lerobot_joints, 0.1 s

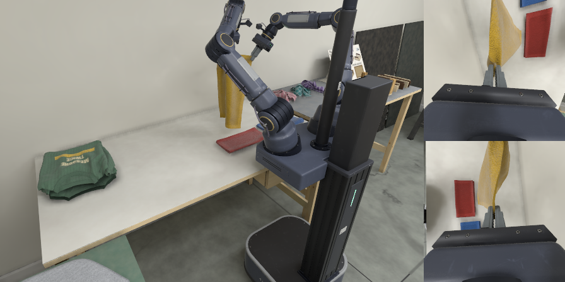R joints 0 23 22 79 1 63 -77, 527 -57 1243, 22 55 -81, 97 -1 25, 3. L joints 9 37 71 67 -62 97 -60, 532 98 1295, 34 -5 -94, -91 25 -34, 5. Torso joints 592. Base. Camera -626 918 1589, 74 -45 -50, -53 -85 -3
{"right_j1.pos": -0.2, "right_j2.pos": 22.9, "right_j3.pos": 22.1, "right_j4.pos": 78.9, "right_j5.pos": 0.6, "right_j6.pos": 62.9, "right_j7.pos": -77.1, "right_grip.pos": 3, "left_j1.pos": 9.3, "left_j2.pos": 37.5, "left_j3.pos": 71.0, "left_j4.pos": 66.7, "left_j5.pos": -61.6, "left_j6.pos": 97.2, "left_j7.pos": -59.8, "left_grip.pos": 4, "t1.pos": 591.8, "forward.pos": 0.0, "left.pos": 0.0, "turn_left.pos": 0.0}

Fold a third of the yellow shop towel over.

{"right_j1.pos": -4.8, "right_j2.pos": 23.6, "right_j3.pos": 20.2, "right_j4.pos": 74.2, "right_j5.pos": -5.6, "right_j6.pos": 67.4, "right_j7.pos": -72.8, "right_grip.pos": 5, "left_j1.pos": 8.9, "left_j2.pos": 37.7, "left_j3.pos": 70.2, "left_j4.pos": 65.1, "left_j5.pos": -60.7, "left_j6.pos": 97.1, "left_j7.pos": -55.8, "left_grip.pos": 3, "t1.pos": 591.8, "forward.pos": 0.0, "left.pos": 0.0, "turn_left.pos": 0.0}
